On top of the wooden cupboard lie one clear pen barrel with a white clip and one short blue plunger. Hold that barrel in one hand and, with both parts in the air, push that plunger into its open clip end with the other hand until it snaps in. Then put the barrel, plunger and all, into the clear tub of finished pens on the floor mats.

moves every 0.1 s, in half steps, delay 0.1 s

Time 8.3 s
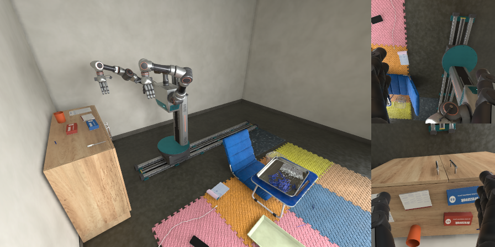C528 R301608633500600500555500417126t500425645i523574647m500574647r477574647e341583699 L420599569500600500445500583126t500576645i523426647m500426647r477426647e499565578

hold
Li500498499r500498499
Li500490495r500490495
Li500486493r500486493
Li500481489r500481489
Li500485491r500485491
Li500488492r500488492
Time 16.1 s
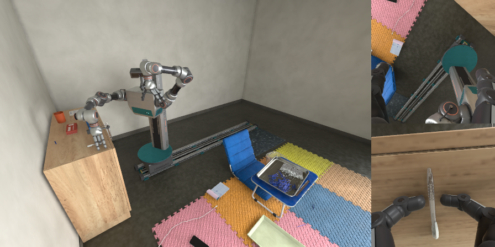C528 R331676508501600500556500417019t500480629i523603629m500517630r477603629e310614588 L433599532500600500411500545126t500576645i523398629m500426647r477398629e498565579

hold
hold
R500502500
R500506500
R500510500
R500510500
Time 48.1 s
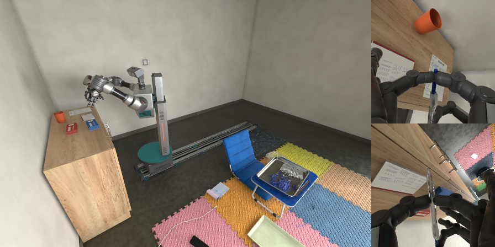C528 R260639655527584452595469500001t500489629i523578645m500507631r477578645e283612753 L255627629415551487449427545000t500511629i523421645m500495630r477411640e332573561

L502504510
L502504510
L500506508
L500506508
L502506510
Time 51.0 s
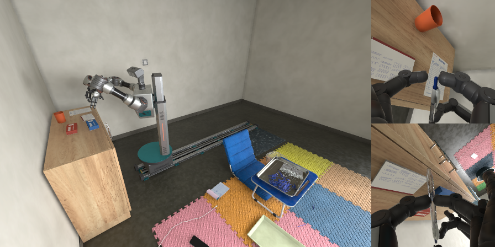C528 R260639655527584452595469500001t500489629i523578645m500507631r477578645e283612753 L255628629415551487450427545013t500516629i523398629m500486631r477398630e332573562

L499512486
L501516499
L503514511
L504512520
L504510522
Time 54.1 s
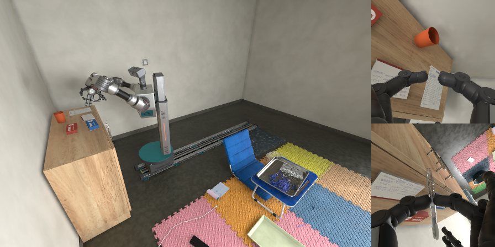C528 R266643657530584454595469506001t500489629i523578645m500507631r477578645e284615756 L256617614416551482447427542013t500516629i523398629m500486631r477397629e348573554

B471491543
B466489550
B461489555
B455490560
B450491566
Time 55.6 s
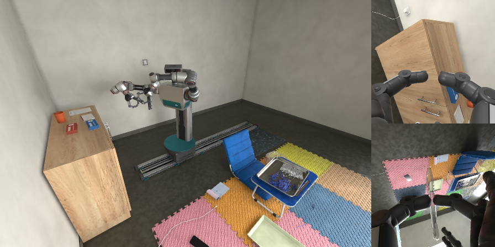C528 R392643613554584490562469572001t500489629i523578645m500507631r477578645e334615695 L416617576454551427433426491013t500516629i523398629m500486631r477397629e523574599

B440530579
B445532576
B450533573
B456533569
B462533564
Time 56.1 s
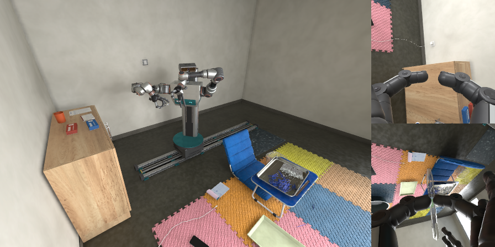C528 R454643611554584505539469587001t500489629i523578645m500507631r477578645e374615673 L487617582476551417438426473013t500516629i523398629m500486631r477397629e582574635

B468531558
B472528552
B477526546
B482523540
B485518534
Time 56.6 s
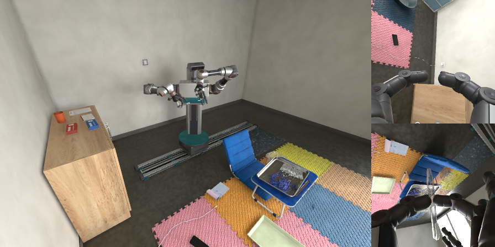C528 R496643614552584515522470593001t500489629i523578645m500507631r477578645e406615660 L534617592493551414444426462013t500516629i523398629m500486631r477397629e618574662

B489515527
B493511519
B496506511
B499503505
B498503504
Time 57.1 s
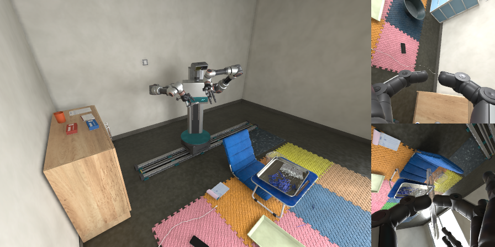C528 R510643615551584519516469594001t500489629i523578645m500507631r477578645e418615656 L550617596498551414447427458013t500516629i523398629m500486631r477397629e629574671

B496505510
B494510518
B491515525
B488519532
B487524539
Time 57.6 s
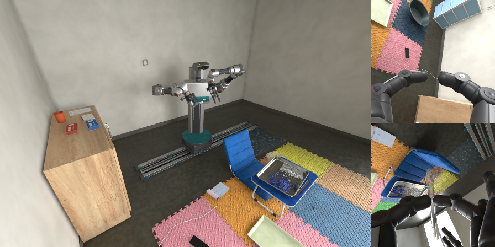C528 R526644618550584523509469595001t500489629i523578645m500507631r477578645e431615652 L567617602505551414450427454013t500516629i523398629m500486631r477397629e640573683

B486529545
B483533551
B482538556
B483544561
B483549566
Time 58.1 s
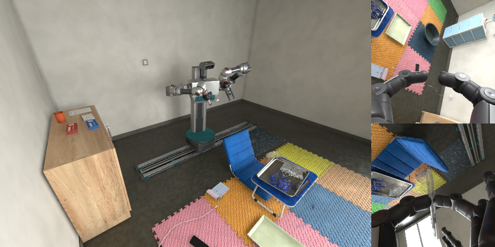C528 R577643632544584533487469594001t500489629i523578645m500507631r477578645e471615644 L620617626524551417461427444013t500516629i523398629m500486631r477397629e670573716

B484555571
B486560574
B488564577
B492567579
B496570581
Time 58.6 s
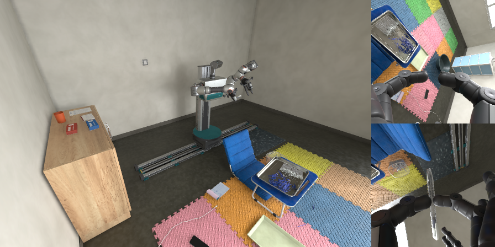C528 R637643659534584543463469588001t500489629i523578645m500507631r477578645e538615644 L681617663544551426477427436013t500516629i523398629m500486631r477397629e708574769

B500572582
B505573583
B509572583
B513571583
B518568581
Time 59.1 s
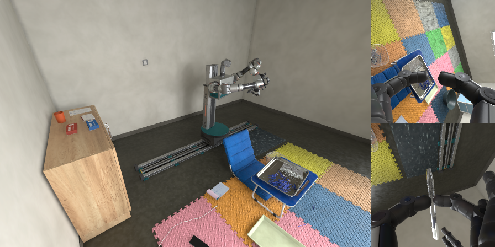C528 R714643708517584552436469570001t500489629i523578645m500507631r477578645e617615658 L753617728567551445500426432013t500516629i523398629m500486631r477397629e740574830

B521565579
B524560577
B526555574
B527551570
B528545566
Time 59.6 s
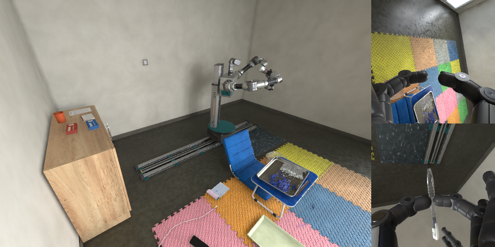C528 R763643752503584554420469551001t500489629i523578645m500507631r477578645e689615683 L796617781578551464518427435013t500516629i523398629m500486631r477397629e758574883

B527539562
B526534556
B524529550
B522524545
B519519539
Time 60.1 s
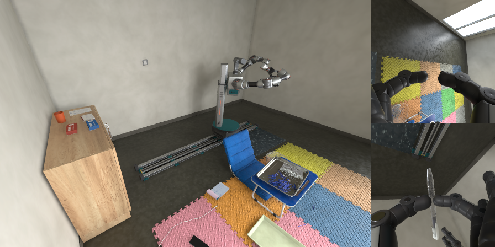C528 R794643790492584554411469534001t500489629i523578645m500507631r477578645e736615707 L821617825584551481531426440013t500516629i523398629m500486631r477397629e763574917

B516515532
B513511524
B509508518
B505505511
hold
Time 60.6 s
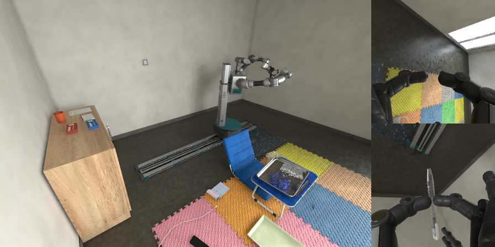C528 R805643807487584553408469526001t500489629i523578645m500507631r477578645e754615719 L828617844585551489536427443013t500516629i523398629m500486631r477397629e763574930

hold
hold
hold
hold
R500504492497496497500
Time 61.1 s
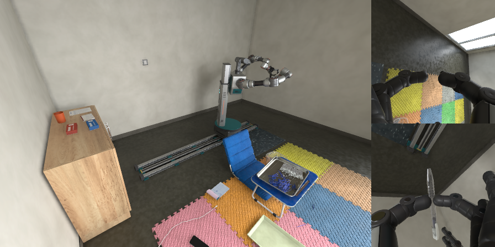C528 R805643806487584553408469526001t500489629i523578645m500507631r477578645e754615719 L828617843585551489536427442013t500516629i523398629m500486631r477397629e762573930

R499510477495490493500
R499518459494482489500
R500524446489476485500
R499528438486472482500
R499530435486468482500
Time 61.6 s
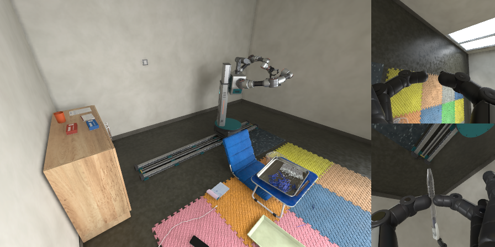C528 R805649794488589544402482511001t500489629i523578645m500507631r477578645e751616714 L828617843585551489536427442013t500516629i523398629m500486631r477397629e763573930

R499534432486466485500
R499540429485468487500
R502546426485468487500
R503552425485468487500
R503556422484466488500e479512479
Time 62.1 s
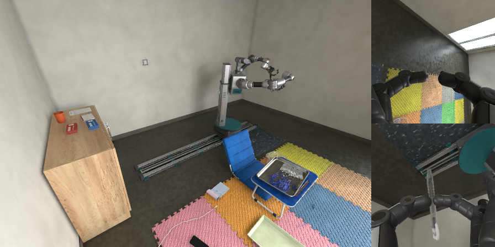C528 R805660774490595529402495481001t500489629i523578645m500507631r477578645e746620708 L828617843585551489536427442013t500516629i523398629m500486631r477397629e763574930

R503558422484466488500e475506477
R501558421485466489500e473512476
R500560419484466491500
R498564418484468494500
R497568417484468494500
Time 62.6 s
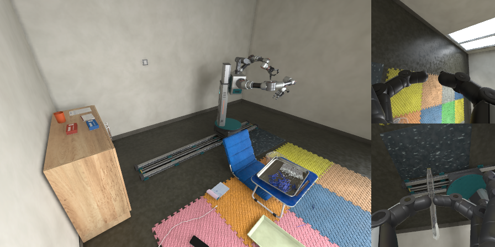C528 R805677752491599512413498452001t500489629i523578645m500507631r477578645e739624702 L828617843585551489536427442013t500516629i523398629m500486631r477397629e763573930

R497570414486468495500
R495568415486468495500
R494568417484468497500
R494568417484468497500
R491570417486470498500
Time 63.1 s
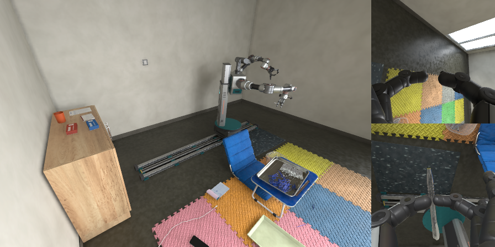C528 R804696728494600497431493428001t500489629i523578645m500507631r477578645e732631697 L828617843585551489536427442013t500516629i523398629m500486631r477397629e763573930

R488572417487470499500e475514486
R485572417486470501500
R485570417486472501500
R487570419486472501500
R485570417487472502500
